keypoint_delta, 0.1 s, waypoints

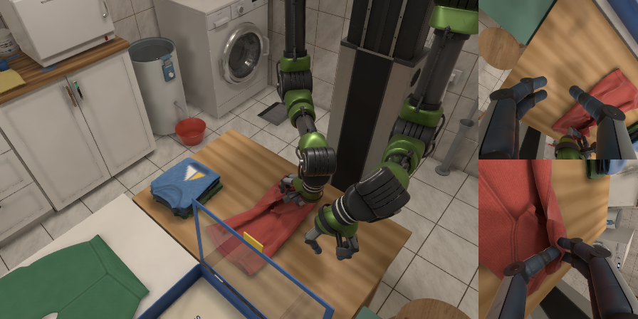R 104 844 712, -41 72 56, -43 -69 58, 0, tips 0 -6 142, 12 7 145, -12 7 145. L 174 747 443, 0 100 0, -99 0 14, 33, tips 0 26 146, 12 -25 146, -12 -24 146. Base. Camera 909, -4 70 71, 100 5 0

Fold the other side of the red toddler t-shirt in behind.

R511521488501498503502498503t500521487i500481490m500481491 L499500500495501501504501499t500500499i500500500m500500500 B500500500
